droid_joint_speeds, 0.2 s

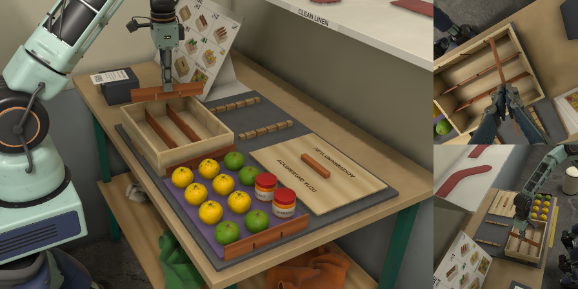R joints -2 44 52 93 -38 62 -102, 449 320 155, 0 1 -100, 23 97 1, 3. Torso joints 371. Base. Camera 3 -767 700, 41 74 -54, 87 -49 0

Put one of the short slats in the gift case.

[-0.01, 0.10, 0.06, 0.17, -0.21, -0.08, -0.48, 1.00, 0.000, 0.000, 0.000, 0.00]
